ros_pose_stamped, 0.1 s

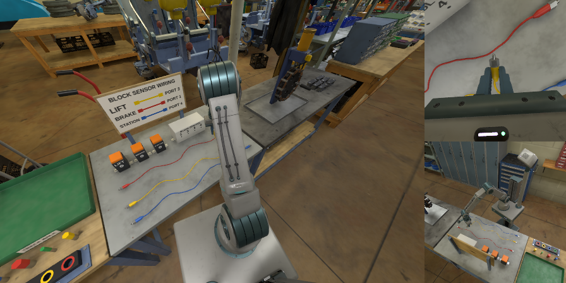R 573 -115 91, 0 0 -100, -16 -99 0, 13. Base. Camera -3 122 707, 62 -24 -75, -36 -93 0
pose: {position: {x: 0.5727, y: -0.1149, z: 0.0909}, orientation: {x: 0.997, y: -0.078, z: 0.003, w: 0.002}}
gripper: {position: 0.0128}
base: {forward: 0.0000, left: 0.0000, turn_left: 0.000}

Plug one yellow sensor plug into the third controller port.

pose: {position: {x: 0.5856, y: -0.0780, z: 0.0914}, orientation: {x: 0.999, y: 0.046, z: 0.003, w: -0.001}}
gripper: {position: 0.0000}
base: {forward: 0.0000, left: 0.0000, turn_left: -0.001}
